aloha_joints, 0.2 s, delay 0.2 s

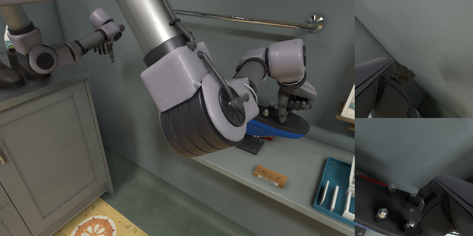R joints -13 39 107 20 -58 29, 431 -470 952, -1 -1 -100, 97 -23 -1, 15, tips 9 23 125, 22 64 125, 5 43 74, -11 40 66, -27 38 59. L joints 4 2 97 -33 -79 66, 474 380 952, 10 3 -99, -43 -90 -7, 96, tips 15 12 123, 26 -105 124, 5 -106 125, -16 -106 122, -40 -102 103. Torso joints 594. Base. Camera -221 -573 1320, 66 51 -54, 61 -79 -1
[0.069, 0.041, 1.686, -0.579, -1.375, 1.156, 1.00, 0.015, 0.012, 0.123, 0.026, -0.105, 0.124, 0.005, -0.106, 0.125, -0.016, -0.106, 0.122, -0.040, -0.102, 0.103, -0.224, 0.676, 1.874, 0.356, -1.012, 0.507, 0.16, 0.009, 0.023, 0.125, 0.022, 0.064, 0.125, 0.005, 0.043, 0.074, -0.011, 0.040, 0.066, -0.027, 0.038, 0.059, 0.594, 0.000, 0.000, 0.000]

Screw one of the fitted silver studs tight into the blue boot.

[0.070, 0.044, 1.685, -0.576, -1.375, 1.155, 1.00, 0.015, 0.012, 0.123, 0.026, -0.105, 0.124, 0.005, -0.106, 0.125, -0.016, -0.106, 0.122, -0.040, -0.102, 0.103, -0.285, 0.739, 1.897, 0.397, -0.951, 0.519, 0.10, 0.016, 0.029, 0.124, 0.021, 0.063, 0.125, 0.005, 0.044, 0.074, -0.011, 0.040, 0.066, -0.027, 0.038, 0.059, 0.594, 0.000, 0.000, 0.001]
